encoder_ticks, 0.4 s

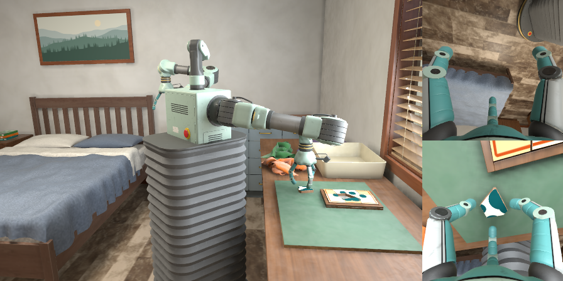R joints 77 63 -94 124 -134 96 30, 381 -298 53, 0 0 -100, -100 -6 0, 68, tips 0 -42 147, 37 21 146, -37 21 147. L joints 110 23 67 110 26 121 91, 165 588 323, 0 0 -100, 0 -100 0, 142, tips 0 82 147, 71 -41 147, -71 -41 147. Torso joints 367. Base. Camera -708 -1206 584, 54 81 -23, 83 -56 -3
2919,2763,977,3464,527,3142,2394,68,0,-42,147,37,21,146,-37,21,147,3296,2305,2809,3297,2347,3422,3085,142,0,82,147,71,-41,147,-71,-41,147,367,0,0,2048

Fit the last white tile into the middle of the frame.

2885,2756,971,3448,507,3111,2406,51,0,-31,147,30,17,147,-28,16,147,3296,2305,2809,3297,2347,3422,3085,142,0,82,147,71,-41,147,-71,-41,147,367,0,0,2048
